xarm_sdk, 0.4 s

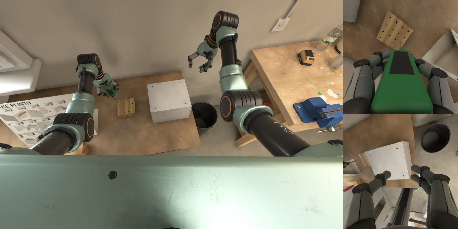R 642 -119 341, 1 29 -96, 1 -96 -29, 44, tips 0 -31 145, 12 30 147, -12 30 147. L 584 364 197, 1 1 -100, -65 76 0, 35, tips 0 26 145, 12 -26 146, -12 -26 146. Base. Camera 117 2 897, 42 0 -91, 1 -100 0
right.set_servo_cartesian([641.9, -119.4, 340.7, -162.9, -0.8, 0.1])
right.set_gripper_position(294)
right.move_thumb(0.0, -30.6, 145.4)
right.move_index(11.5, 30.1, 146.9)
right.move_middle(-11.5, 30.2, 146.9)
left.set_servo_cartesian([583.7, 363.8, 196.6, -179.9, 0.7, -139.2])
left.set_gripper_position(235)
left.move_thumb(0.0, 25.8, 144.8)
left.move_index(11.5, -26.3, 146.1)
left.move_middle(-11.5, -26.1, 146.3)
base.move(0.0, 0.0, 0.0)

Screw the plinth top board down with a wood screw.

right.set_servo_cartesian([641.7, -119.7, 340.8, -162.9, -0.8, 0.1])
right.set_gripper_position(296)
right.move_thumb(0.0, -30.7, 145.4)
right.move_index(11.5, 30.0, 147.0)
right.move_middle(-11.5, 30.3, 146.9)
left.set_servo_cartesian([583.5, 364.0, 175.3, -180.2, 0.1, -139.2])
left.set_gripper_position(135)
left.move_thumb(0.0, -16.7, 120.1)
left.move_index(11.5, 8.6, 131.1)
left.move_middle(-11.5, 9.2, 130.9)
base.move(0.1, 0.1, 0.0)
